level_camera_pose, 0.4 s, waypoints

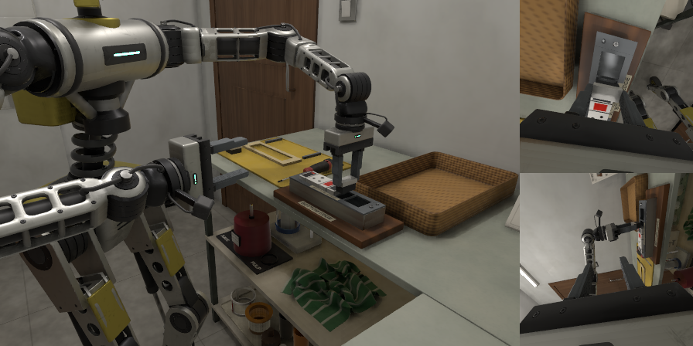R -39 217 608, 74 0 67, 0 100 0, 48. L 196 338 800, 0 100 0, -83 0 -56, 48. Base. Camera 1246, -1 37 93, 100 2 0
R490554402574500567500600500048 L549585450500600500417500444048 B500500500

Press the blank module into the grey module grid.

R490554402575499567500600501048 L549587451501600500417501444038
